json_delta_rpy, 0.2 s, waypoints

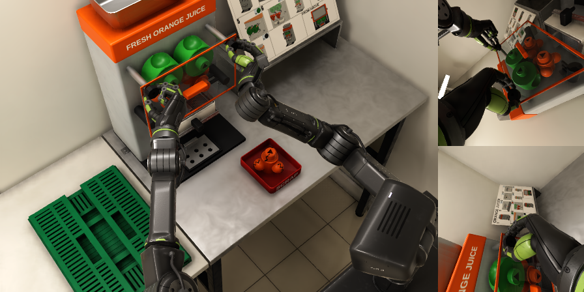R 686 -126 411, 100 -1 1, 0 -95 -30, 23, tips 16 28 124, 25 62 125, 7 70 126, -10 43 56, -22 42 51. L 685 131 405, 100 1 -1, -1 100 -2, 25, tips 19 -28 124, 23 -67 125, 6 -67 125, -10 -43 56, -22 -41 51. Base. Camera -80 509 1305, 48 -36 -80, -62 -78 -2

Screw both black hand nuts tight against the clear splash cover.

{"right": {"position": {"x": 0.3, "y": 1.7, "z": -6.5}, "rotation": {"roll": 0.8, "pitch": 0.8, "yaw": 0.5}, "grip": 0.21, "thumb": {"thumb_x": 0.0, "thumb_y": -1.0, "thumb_z": 0.0}, "index": {"index_x": 0.0, "index_y": 1.0, "index_z": 0.0}, "middle": {"middle_x": 0.0, "middle_y": 1.0, "middle_z": 0.0}, "ring": {"ring_x": -0.1, "ring_y": 0.3, "ring_z": -0.2}, "little": {"little_x": 0.5, "little_y": -0.4, "little_z": -0.1}}, "left": {"position": {"x": 0.2, "y": -1.2, "z": 0.7}, "rotation": {"roll": 1.0, "pitch": -0.1, "yaw": 0.0}, "grip": 0.12, "thumb": {"thumb_x": 0.0, "thumb_y": 1.0, "thumb_z": 0.0}, "index": {"index_x": 0.0, "index_y": -1.0, "index_z": 0.0}, "middle": {"middle_x": 0.0, "middle_y": -1.0, "middle_z": 0.0}, "ring": {"ring_x": -0.1, "ring_y": -0.2, "ring_z": -0.4}, "little": {"little_x": 0.6, "little_y": 0.8, "little_z": 0.7}}}
